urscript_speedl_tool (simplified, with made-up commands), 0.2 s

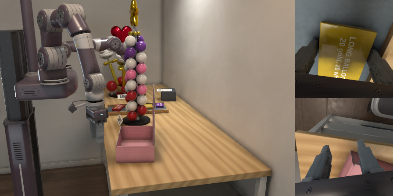R -202 434 1054, 0 100 0, -52 0 86, 50. L -63 550 1889, 0 100 0, -12 0 99, 94. Base. Camera 572, 0 25 97, 100 1 0

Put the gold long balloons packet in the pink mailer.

right: speedl(in_tool([0.000, 0.000, 0.000, 0.00, 0.00, 0.00]), a=5)
right: rq_move(120)
left: speedl(in_tool([-0.004, 0.000, 0.002, 0.00, 0.01, 0.00]), a=5)
left: rq_move(11)
set_base([0.000, 0.000, 0.00])
